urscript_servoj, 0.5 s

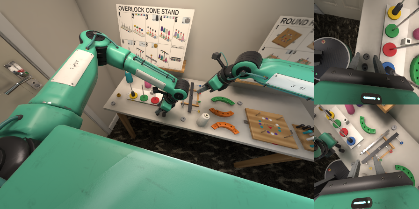R joints 96 46 -96 116 -91 59 11, 560 -102 191, 23 41 -88, 86 -50 -1, 42. L joints 94 18 -112 111 88 -98 3, 459 105 71, -1 47 -88, 100 -1 -1, 42. Torso joints 565. Base. Camera 126 19 586, 56 16 -81, 27 -96 0
servoj([1.6810, 0.8099, -1.6721, 2.0257, -1.5965, 1.0334, 0.1938]) # right
rq_move(159) # right
servoj([1.6422, 0.3099, -1.9462, 1.9412, 1.5364, -1.7100, 0.0492]) # left
rq_move(158) # left
set_torso([0.565])
set_base([0.000, 0.000, 0.0000])

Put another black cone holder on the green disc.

servoj([1.6803, 0.8056, -1.6726, 2.0249, -1.5997, 1.0338, 0.1987]) # right
servoj([1.6354, 0.3146, -1.9517, 1.9367, 1.5236, -1.7026, 0.0453]) # left
set_base([0.000, 0.000, -0.0003])
